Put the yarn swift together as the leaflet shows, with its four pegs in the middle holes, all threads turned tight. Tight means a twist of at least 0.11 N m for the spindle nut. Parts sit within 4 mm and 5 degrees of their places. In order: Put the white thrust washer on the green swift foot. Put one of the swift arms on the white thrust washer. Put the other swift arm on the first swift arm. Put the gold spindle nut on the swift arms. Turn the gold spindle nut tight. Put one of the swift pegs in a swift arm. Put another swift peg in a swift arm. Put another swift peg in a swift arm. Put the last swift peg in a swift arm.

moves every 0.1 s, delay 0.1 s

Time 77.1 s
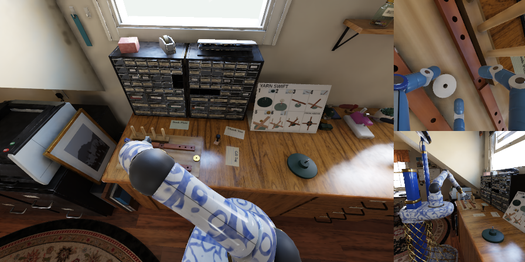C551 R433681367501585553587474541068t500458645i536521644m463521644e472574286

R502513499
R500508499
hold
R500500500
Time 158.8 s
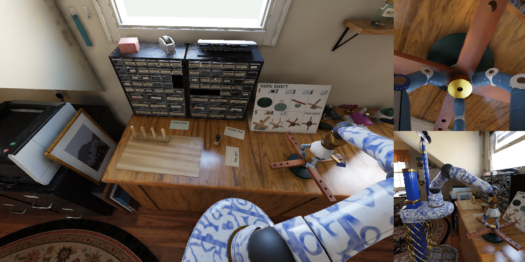C551 R642677343500600500400500496043t500470632i526514632m475515632e612578277

R500500500501467499500
R500499500500487499500
R499500500
hold
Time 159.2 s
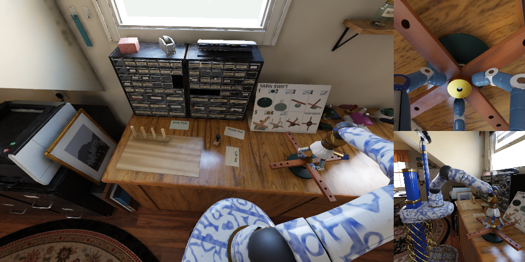C551 R642677343500600500414500449043t500470632i526514632m475514632e614580275

R500500500t500503500i498499500m502499500
R500500500500503500500t500506500i496498500m504498500
R500500500500507500500i496498500
R500499500500516501500t500504500i496498500m504498500
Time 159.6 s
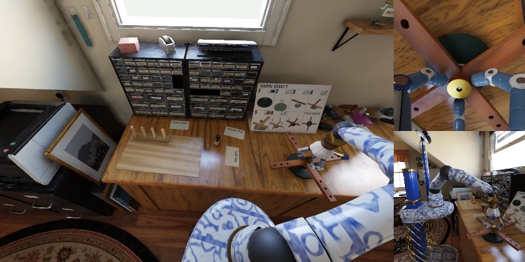C551 R642678343500600500413500450039t500473632i524514632m476514632e613580275

R500499500500526501500t500503500i496498500m504498500e498498502
R500500500500539501500t500498500i496498500m504498500
R500500500500549501500t500498500i499500500m500499500
R500500500500554501500t500501499i496499498m503497498
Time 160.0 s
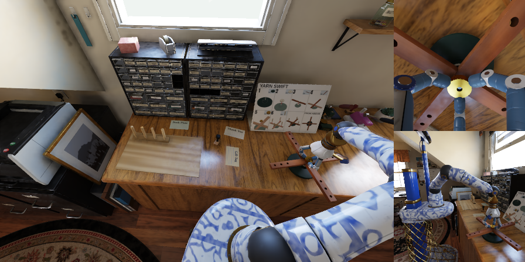C551 R642677343500600500401500485031t500477633i521511633m479513633e612578277

R500500500500555501500t500505498i493497496m507495496
R501500500500555501500t500507496i491495494m509494494e493493509
R501500500500555501500t500505497
R501500500500554502500i491496495m508495495
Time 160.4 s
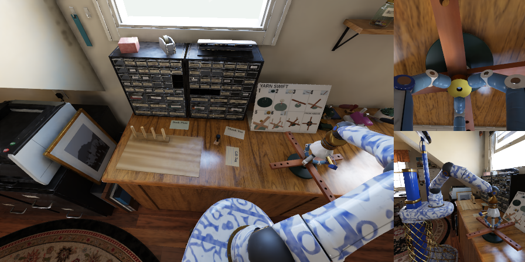C551 R642677343500600500420500560029t500477632i520511632m480512632e609574280

R501500500500555502500t500504498
R501500500500555501500m507495496
R501500500500554501500e492495510
R501500500500554502500
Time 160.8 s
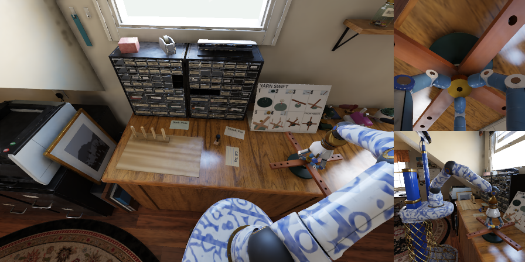C551 R642677343500600500487500599029t500477631i521511632m481512632e605571285

R501500500500555502500
R501500500500555501500
R502500500500555501500
R502500499500554501500
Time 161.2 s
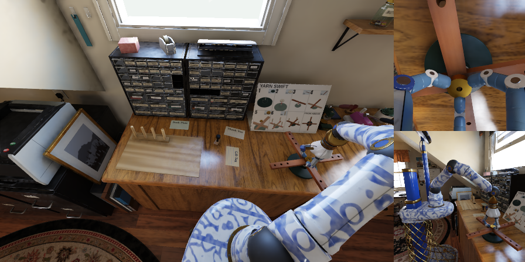C551 R642677343500600500562500578029t500477631i521510632m481512631e601569289

R502500499500554501500e492497509
R501500499500555501500
R501500499500556501500
R501500499500555501500
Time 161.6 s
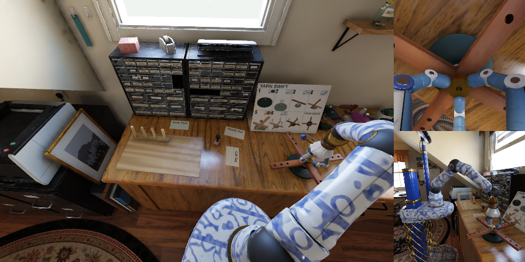C551 R642678343500600500600500510029t500476632i521510632m481511631e597568294

R501500499500555501500i490498495m506496497
R501500499500555501500
R501500499500554501500e491500509
R501501499500554501500
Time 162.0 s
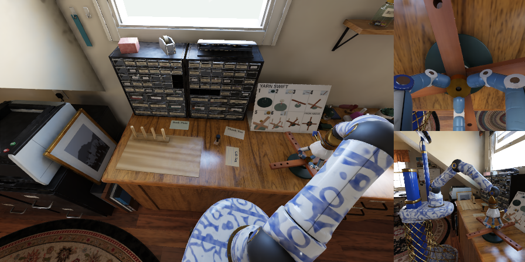C551 R642677343500600500576500435029t500476632i520510632m480510631e592567299

R501501499500555501500
R501501499500555501500
R501501499500554501500
R501501499500554501500
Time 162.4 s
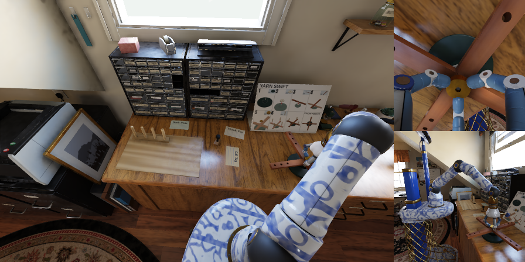C551 R642677343500600501507501400029t500476632i519510631m479510632e588568304

R501501499500551501500i493497496m509497496
R501500499499533500500
R501500500499512500500
hold
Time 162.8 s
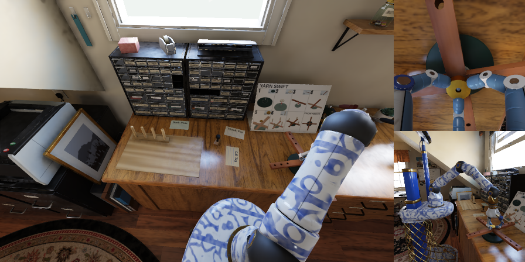C551 R642677343500600500443500418029t500477632i518511631m479511632e584569308

hold
R501500499500498500500t500502499i497498498m505498498
R501499499500494500500t500499500i499500500m501500500e504497495
R501499500500487500500i501500500m499500500
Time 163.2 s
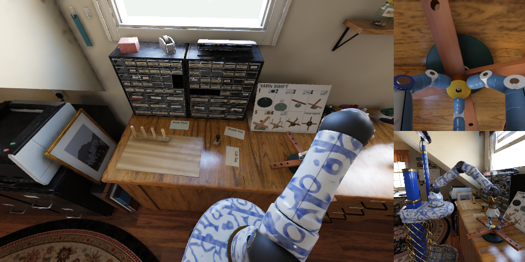C551 R642677343500600500442500419029t500477632i518511631m479511632e583569308

R500499500500477500500t500498500i502501500m499501500
R500500500500463499500t500498500m499501500
R500500500500451499500t500497500i503502500m499502500
R500499499500446499500t500495500i505503500m497503499
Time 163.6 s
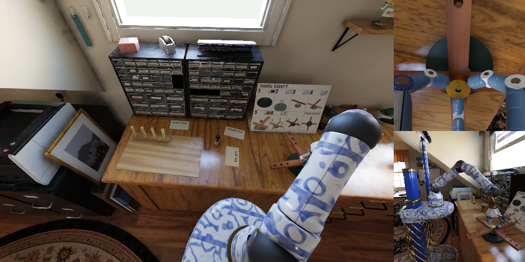C551 R642677343500600500471500404034t500475632i520511632m476512633e586568306

R499499500500445499500i505503501m498503500
R499500500500445499500m499501500
R500500500500445499500t500499501
R500500500500445499500e513501486
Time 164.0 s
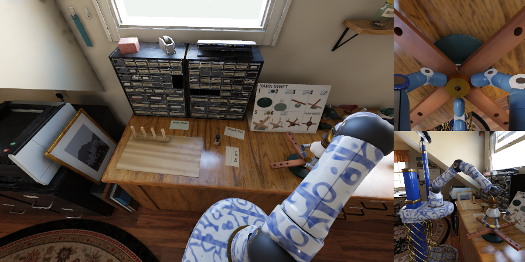C551 R642677343500600500548500413043t500470632i525514632m474515632e590567301

R500499500500445499500
R500499500500445499500
R500499501500445499500
R499500500500445499500
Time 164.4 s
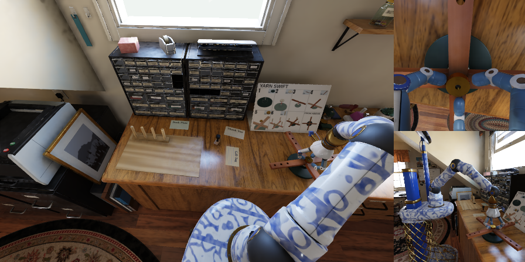C551 R642677343500600500597500475043t500470633i525515632m474515632e594567296

R500500500500445499500
R500500500500445499500
R500500500499446499500
R500499500499446499500e512505487
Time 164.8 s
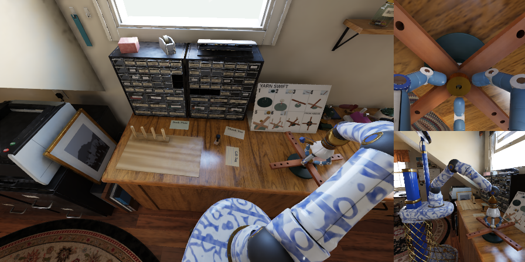C551 R642677343500600500585500553043t500470633i525515632m474515632e599568291

R500499500500445499500
R500500499500445499500
R499500500500445499500
R499500501500445499500
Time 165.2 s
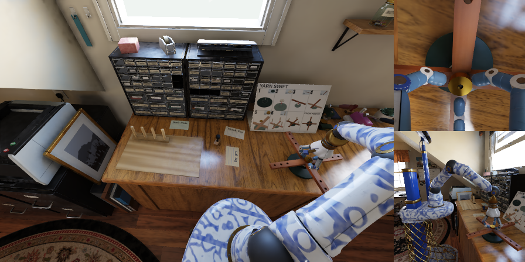C551 R642677343500600500521500598043t500470633i525515632m474515632e603570286

R500500500500445499500
R500500500500445499500
R500499500500445499500
R500500500500445499500e511510488
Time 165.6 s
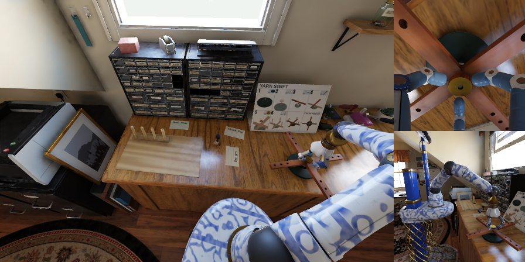C551 R642677343500600500444500583043t500470633i525515632m474515632e607573282

R500500500500445499500
R500500499500444499500
R500499500500444498500
R500500500501445499500
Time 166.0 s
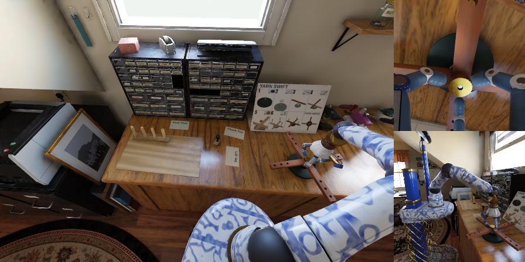C551 R642677343500600500401500516043t500470633i525515632m474515632e611577278

R499500500501449499500
R500500499500467499500
hold
hold
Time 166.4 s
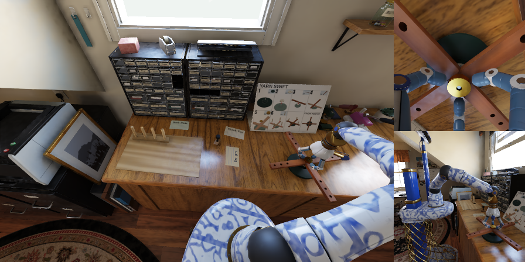C551 R642677343500600500413500451043t500470633i525515632m474515632e613580275

hold
R500499500500503500500t500504500i498499500m502499500
R500500500500507500500t500506500i496497500m504498500
R500500500500516500500t500506500e500500500
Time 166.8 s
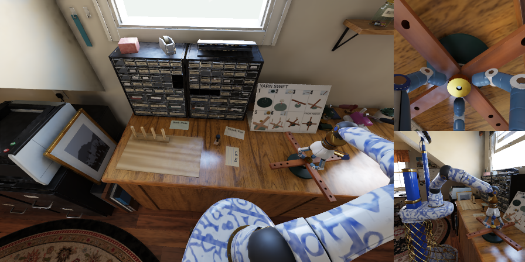C551 R642677343500600500413500450042t500471633i525515632m474514632e613580275

R500500501500526501500t500504500i496497500m504498500
R500500501500539501500t500503500i496498500m504498500
R499500500500549501500i496498500m504498500
R499500500500553501500t500503500i500501500m499500500
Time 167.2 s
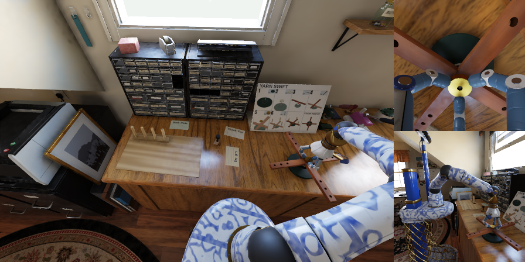C551 R642677343500600500401500486031t500477633i521511633m479512632e612579277

R500500500500554501500t500499499i498500499m502499499
R500500500500555501500t500502498i494498497m505497497e493493508
R500500500500555502500t500504497i490496495m509495495
R500500500500555502500t500505497i489496494m509495495
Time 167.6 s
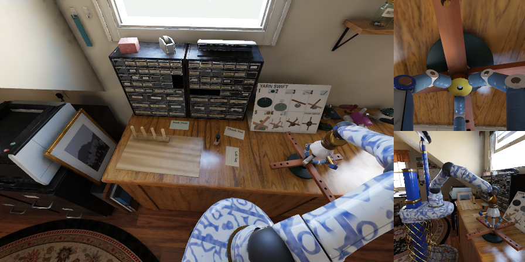C551 R642677343501600500420501560030t500477632i521511633m480512632e609574280

R501500501500555501500
R501500501500555501500
R501500500500554501500
R501500500500555502500
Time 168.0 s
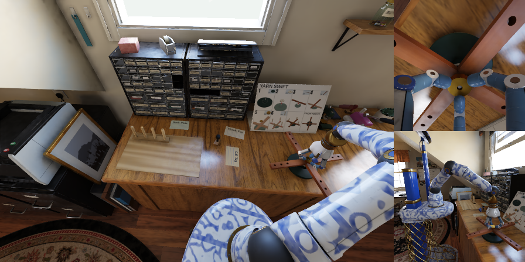C551 R642677343500600500487500599029t500478632i521510633m481511632e605571285

R501500500500555502500e492497510
R501500500500555501500
R502500500500555501500
R502500500500555501500
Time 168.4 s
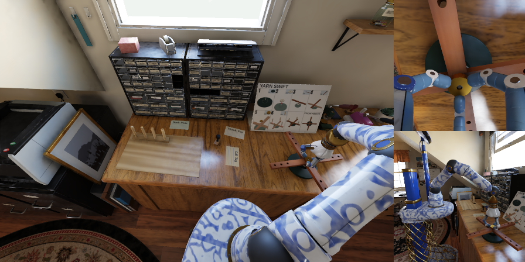C551 R642677343500600500562500578029t500478632i521510632m481511632e601569289

R502500499500555501500
R501500499500555501500e492498509
R501501499500555501500
R501501499500554501500
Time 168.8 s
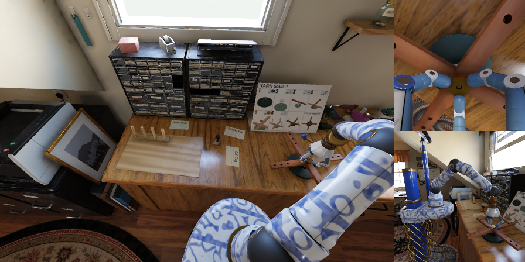C551 R642677343500600500600500510029t500477632i521509632m481511631e596567294

R501501499500555501500
R502501499500555501500
R501501499500555501500
R501501499500554501500
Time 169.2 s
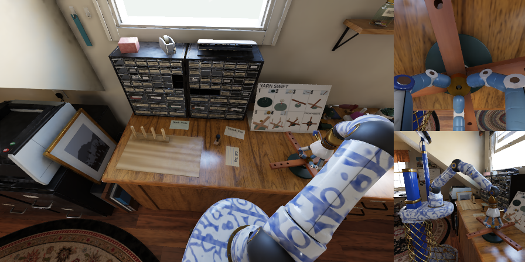C551 R642677343500600500576500435029t500477632i520509632m480510631e592567299

R501501499500554501500e492501510
R501501499500554501500
R501501499500555501500
R501501499500555501500
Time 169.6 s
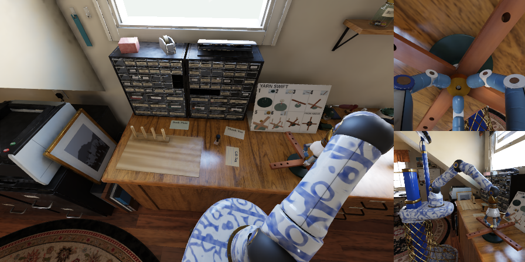C551 R642677343500600500507500400029t500477632i519510632m479510632e588567303

R501501499500551501500t500506497i492496496m509497496
R501501499500532501500
R501501499500512500500
hold
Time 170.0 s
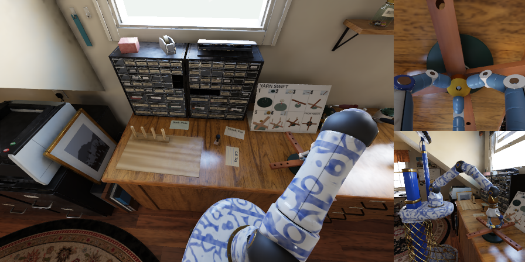C551 R642677343500600501443500418029t500477632i519510632m479511632e584568308

hold
R500500500500500500500
hold
hold
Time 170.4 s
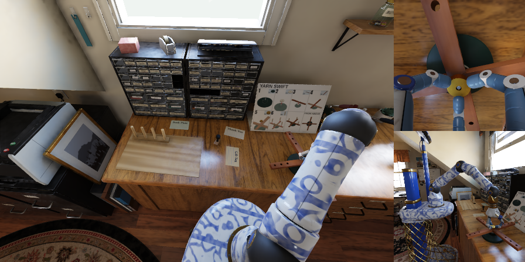C551 R642677343500600501441501419029t500478632i519510632m479511632e583568308

hold
R500500500500500500500
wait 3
Ri493495496m510496495
R501501500500497500500t500502499i497498498m505498498
R501501499500494500500t500499500i499500500m500500501
R501501499499487500500i501501500m499500500
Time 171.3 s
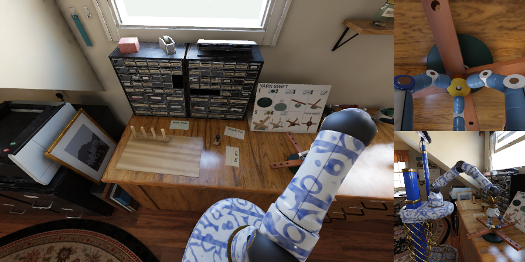C551 R642677344500600501442501418029t500478632i519510632m479511632e584568308

R501501500499478500500t500498500i502501500m498501500
R500501500500464499500t500497500i503501500m498502500
R500500500500452499500t500496500i504502500m498503500
R500499500500446499500t500494501i505503501m496504500
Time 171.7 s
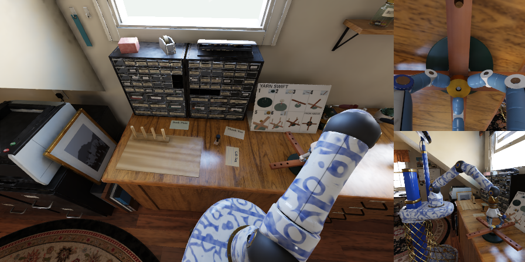C551 R642677343500600500463500407032t500476632i520511632m477511632e585568306

R500500500500445499500t500496500i504503500m497503500
R500500500500444499500t500498500m499501500
R500499500500445499500
R500499500500445499500i501501500e513499486
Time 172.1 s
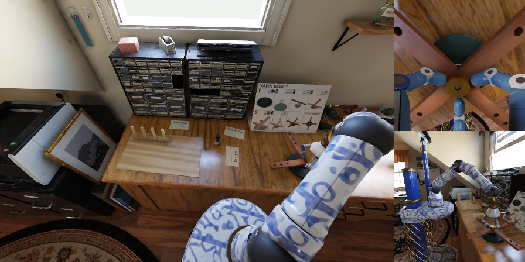C551 R642677343500600500549500413043t500470632i525514632m473515633e589567302

R500500500500445499500m501500500
R500500500500445499500
R500500500500445499500
R500499500500445500500
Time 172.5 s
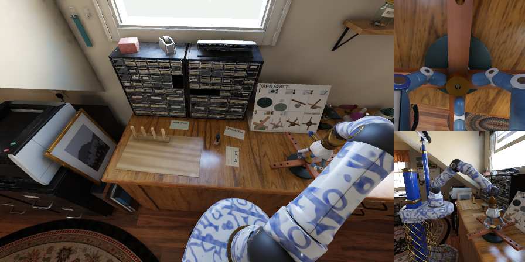C551 R642677343500600500597500475043t500470632i526515632m474515632e594567297

R500499500500445500500
R500500500500445499500
R499500500500444499500
R499499500500445499500e512505487
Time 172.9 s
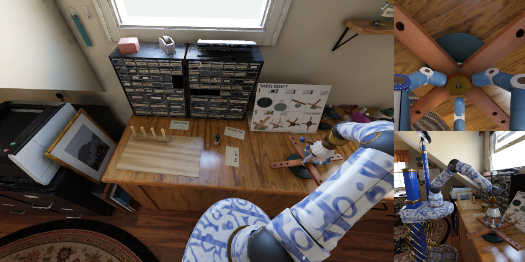C551 R642677343500600500585500552043t500470632i526515632m474515632e598568292

R500499500500445499500
R500500500500445499500
R500500500500445499500
R500500500500445499500
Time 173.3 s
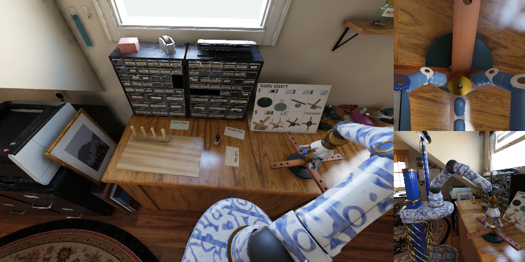C551 R642677343500600500521500598043t500470632i526515632m474515632e603570287

R500500500500445499500
R500500500500445499500
R500499500500445499500e511509487
R499500500500445499500
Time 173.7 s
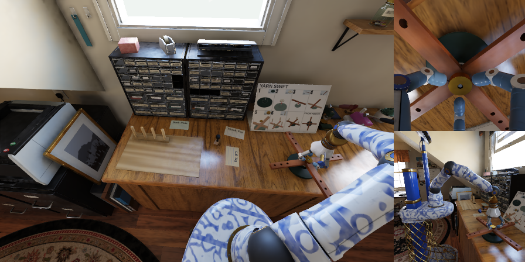C551 R642677343500600499444500583043t500470632i526515632m474515632e607573283

R500500500501444499500
R499500500501445499500
R500499499500445498500
R500500499500445498500
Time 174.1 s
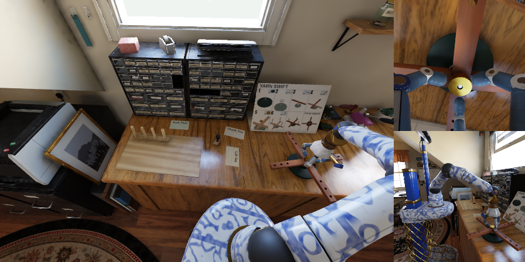C551 R642677343500600500401500516043t500470632i526515632m474515632e611577278

R500500500500449499500
R500500500500468500500
R500500500500488500500
hold
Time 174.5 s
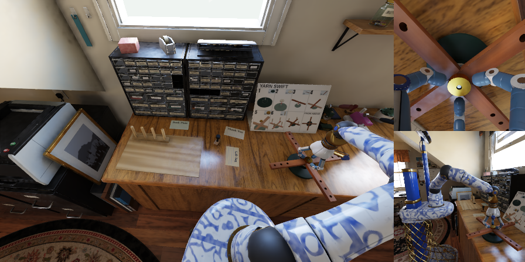C551 R642677343500600500413500451043t500470632i526515632m474515632e613580276

hold
R500500500501503500500t500504500i498499500m502499500
R500500500500507500500t500506500i496498500m504497500
R500499500500516500500e499499501
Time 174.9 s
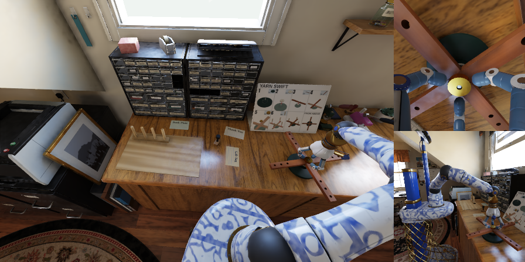C551 R642677343500600500413500451042t500471632i526515632m475515632e613579275

R500499501500525500500t500504500i496498500m504498500
R500500500500538501500t500503500i496498500m504498500
R499500500500549502500i496498500m504498500
R500500500500554501500t500502500i500500501m502499500
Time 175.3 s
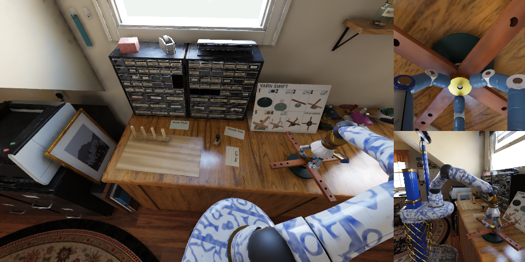C551 R642677343500600500401500485031t500477632i521512632m479512632e612578277

R500500500500555501500t500499499i499499499m501498499e493492508
R500501500500555501500t500501498i496497497m504496497
R500501499500555502500
R500501499500555502500i496498498m503497498
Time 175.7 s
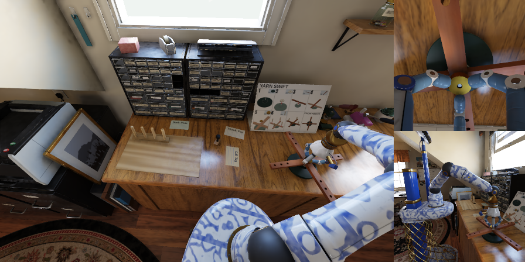C551 R642677344501600500420500560029t500477632i520511632m481512632e609574280

R501501500499555502500i497499499
R501501500499554501500t500503499i496499499m504497498
R501501500500554501500i495498499m505496498e492495509
R500501500500555501500t500504499i494498498
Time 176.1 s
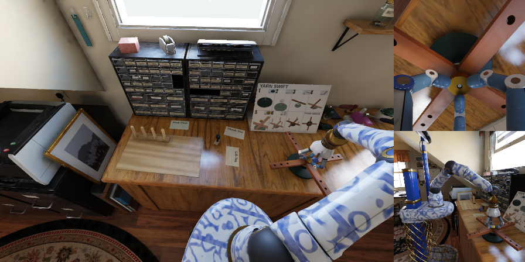C551 R642677343500600500487500599029t500477632i520510631m481511632e604571285

R501501500500555501500t500505498i493498497m506496497
R501501500500554501500i492497496m507495496
R501501500500555501500t500506497
R501501500500555501500m507495496e492497510
